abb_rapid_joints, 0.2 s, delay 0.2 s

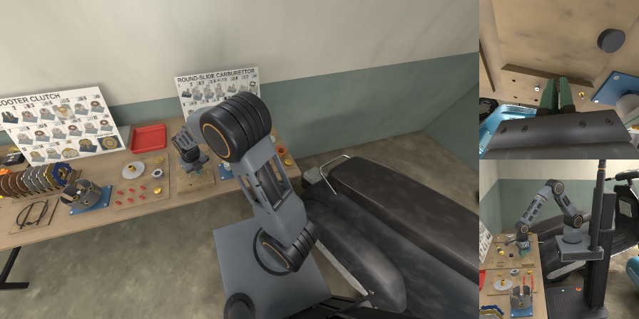R joints -29 29 109 0 42 6, 439 213 39, 0 0 -100, 40 -92 0, 8. Torso joints 459. Base. Head -17 54. Camera 10 145 650, 57 -17 -80, -29 -96 0
MoveAbsJ [-29.2,28.8,109.0,0.2,42.4,5.6], vmax, fine, tool0;
g_MoveTo 7.9;
Set_torso [459.5];
Set_base [0.0,0.0,0.0];
Set_head [-16.9,53.5];

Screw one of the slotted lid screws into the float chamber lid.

MoveAbsJ [-29.1,27.1,108.7,0.2,44.4,5.5], vmax, fine, tool0;
g_MoveTo 0.0;
